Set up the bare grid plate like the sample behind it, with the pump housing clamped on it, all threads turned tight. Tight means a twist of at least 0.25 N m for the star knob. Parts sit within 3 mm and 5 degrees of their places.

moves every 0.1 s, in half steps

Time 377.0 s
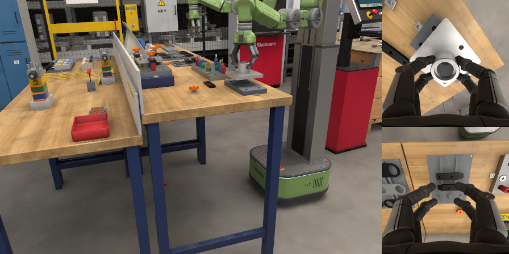C522 R504543771500600500528500404036t519474646i518526647m482526646r482475646e577504760 L557563583500600500586500450036t519525646i518474646m482474646r482526646e617520628

L475444587
L470464603
L469476610
L468480613
L468480613e490496541
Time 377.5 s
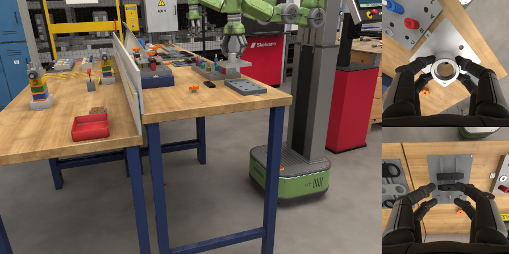C522 R504544771500600500528500404036t519474646i518526647m482526646r482475646e577504760 L548556610500600499586499450036t519525646i518474646m482474646r482526646e617514639

L468478613501498502500e483500538
L468480613
L468478613
L469478615
L470480612502500499500
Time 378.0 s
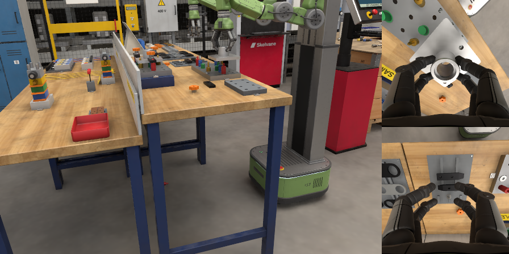C522 R504544771500600500528500404036t519474646i518526647m482526646r482475646e577504760 L539553640500600499587499451036t519525646i518474646m482474646r482526646e614512650

L470480612
L469480610
L471480609501498502500e466482540
Re496498500 L474492599e467498537
L482514574
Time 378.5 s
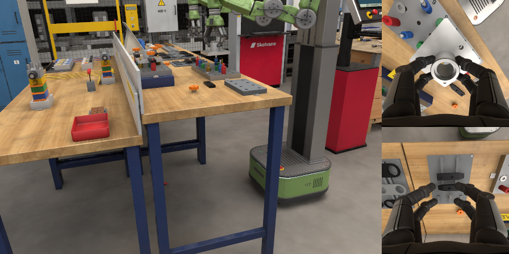C522 R504544772500600500528500404036t519474646i518526647m482526646r482475646e577504760 L531551668501600499587499452036t519525646i518474646m482474646r482526646e606508661

L489528544
L497526517
L503518501e502506499
L504510495
L504504495
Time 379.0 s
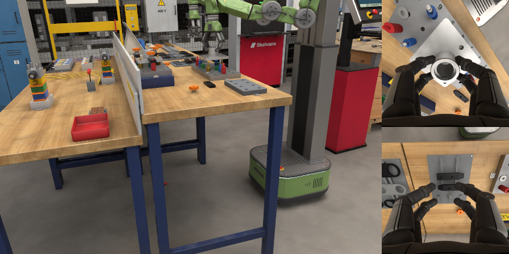C522 R504544771500600500528500404036t519474646i518526647m482526646r482475646e577504760 L529558672500600500587499452036t519525646i518474646m482474646r482526646e605511663

L504500500
L503496501
L502496499
hold
hold
